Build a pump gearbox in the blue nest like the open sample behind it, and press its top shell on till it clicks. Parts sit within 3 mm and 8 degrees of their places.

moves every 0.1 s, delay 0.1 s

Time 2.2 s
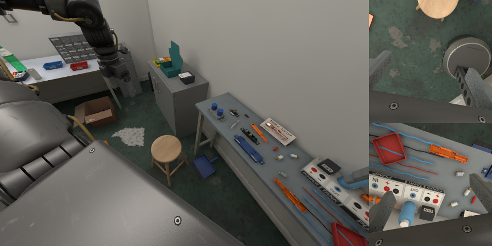C549 R629591267500600500415500552110e578482262 L430578364500600500585500448110e390495318 E532549

B506501582
B506501578
L501500500 B505501574
B505501568
B505501563
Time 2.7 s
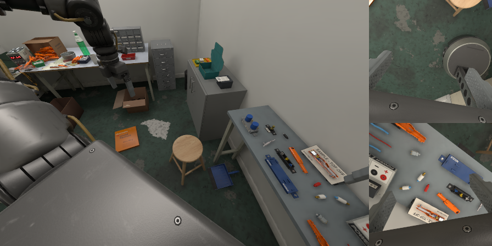C549 R629591267500600500415500552110e578482262 L430578364500600500585500448110e390495318 E532549

B505500557
B504500550
R501500499 B503500543
L501499499 B502500536
B502500528
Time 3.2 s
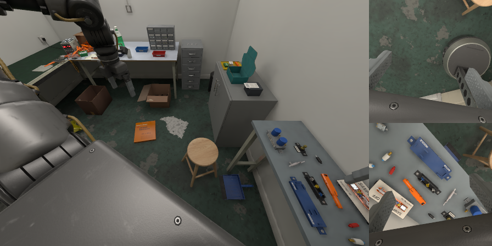C549 R629591267500600500415500552110e578482262 L431578364500600500585500448110e390495318 E532549

R500500499 B501500520
L502500500 B501500512
R501500499 L502500501
hold
hold
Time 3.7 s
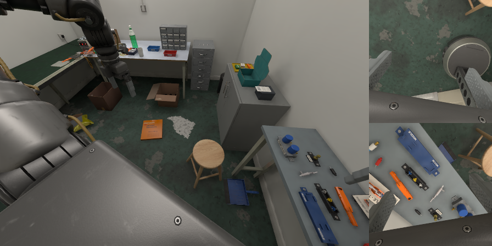C549 R629591266500600500415500552110e578482262 L431578364500600500585500447110e391494319 E532549

hold
hold
hold
E496500
E478500
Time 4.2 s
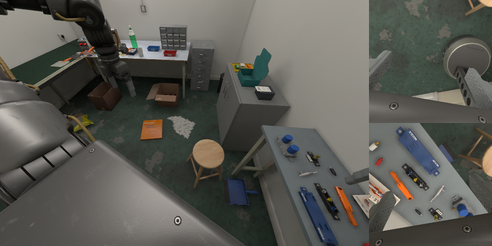C549 R629591266500600500415500552110e578482262 L431578364500600500585500448110e391494319 E532549

E450500
E416500
E384500
E360500
E346500
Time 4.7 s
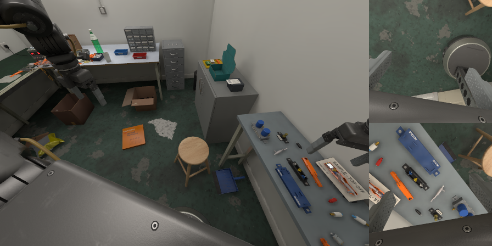C549 R614591300500600500404500527110e565482282 L396578340500600500596500473110e370494285 E516549

E344500
E352500
E372500
E401500
E436500
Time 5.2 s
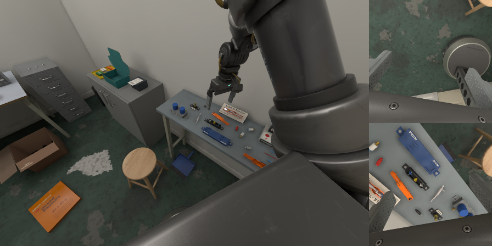C549 R531591359500600500412500452110e509482312 L347578236500600500588500548110e366494178 E472549

hold
hold
hold
hold
hold
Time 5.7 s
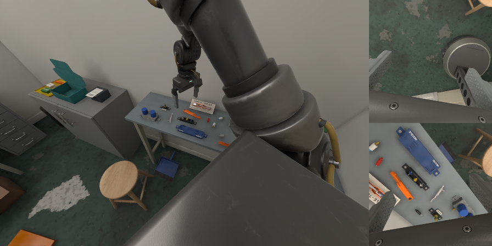C549 R501591362500600500425500434110e490482312 L349578202500600500575500566110e380494150 E459549

hold
R508505500500489500460
R516512499500477500460
R525519499500464500460
R529522499500457500460
R532523499500453500469e506512524
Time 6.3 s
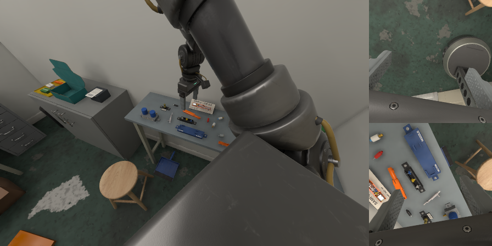C549 R506595362500600500446500416077e490484315 L349578202500600500575500566110e380494150 E459549

R532523498500452500500e509512526
R531523496500452500500e509513526
R531524495500453500500e509515526
R530524494500452500500e511516526
R530523494500452500500e512516526
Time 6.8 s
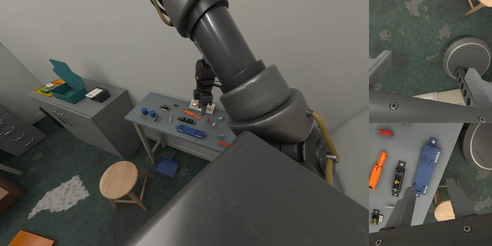C549 R522607361499600500525500403046e494491328 L349578202500600500575500566110e380494149 E459549

R530523492500452500500e513517526
R529523491500453500500e515518526
R528524490501453500500e517518526
R528523488501452500500e519519526
R528524486500451499500e522520526
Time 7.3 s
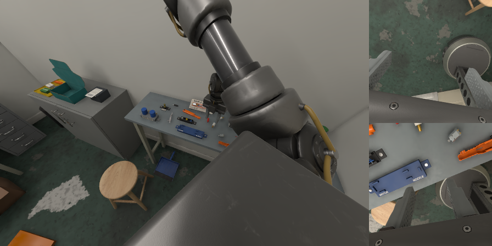C549 R536618357499600500588500452046e501500342 L349578201500600500575500566110e380494149 E459549

R527523486500452500500
R526523485500453500500
R527524483500452500500
R525523482500452500500
R525523481500452500500e536524521
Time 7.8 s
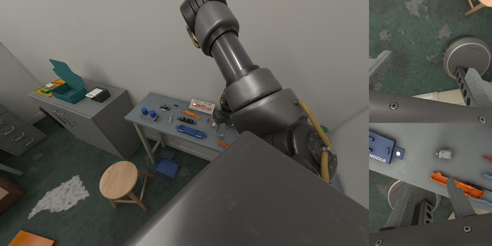C549 R550631349500600500595500532046e513511355 L349578201500600500575500566110e380495149 E459549

R525523481500452500500e539524519
R524523481500454500500e539525517
R519521485500463500500
R512516490500476500500
R506510495500488500500
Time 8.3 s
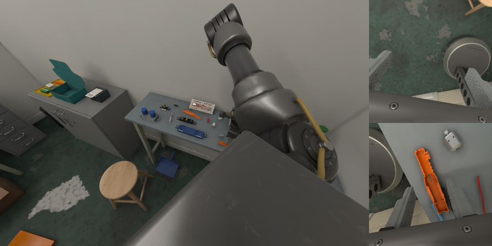C549 R562642341500600500545500589046e531523364 L349578201500600500575500566110e380494149 E459549

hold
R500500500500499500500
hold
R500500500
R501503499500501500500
